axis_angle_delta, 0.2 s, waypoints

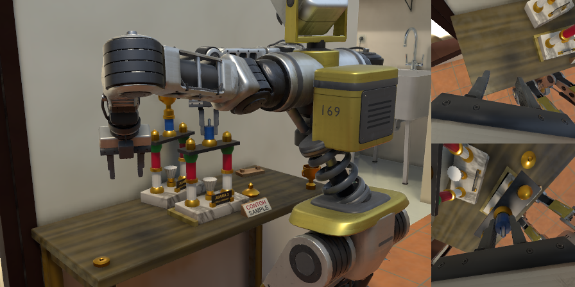R 389 19 244, 0 -1 -100, -66 -75 0, 27. L 318 341 205, 37 -20 -91, -48 -88 0, 54. Base. Camera -617 893 532, 72 -65 -24, -67 -74 -1

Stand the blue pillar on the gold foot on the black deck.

right position: 0.0 0.0 -0.3; rotation: 0.82 -0.56 -0.04 0.6; gripper: 4.0
left position: 0.1 -0.1 0.0; rotation: 0.43 0.90 0.01 0.2
base: 0.0 0.0 0.0
